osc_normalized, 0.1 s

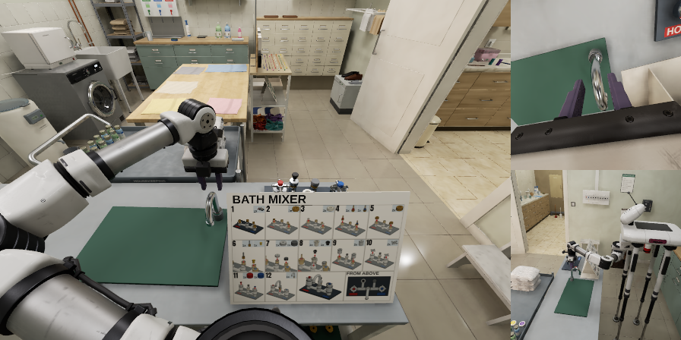R 667 129 1037, 2 0 -100, -4 -100 0, 37. Base. Camera 254 0 1462, 75 0 -66, 0 -100 0

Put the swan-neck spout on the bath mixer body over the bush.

[0.007, 0.004, -0.081, 0.000, 0.000, 0.000, 0.33, 0.000, 0.000, 0.000]
